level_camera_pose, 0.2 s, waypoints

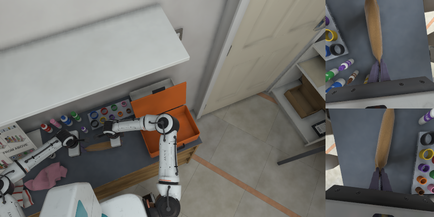R -258 1226 329, 0 100 0, -22 0 97, 6. L -463 1227 282, 1 100 0, 22 0 -98, 6. Base. Camera 1281, 0 91 40, 100 1 0
R435807332500600500478500597006 L384807320501600500522500402006 B500500500

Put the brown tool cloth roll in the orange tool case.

R436805331500600500478500597004 L385805319501600500522500402005
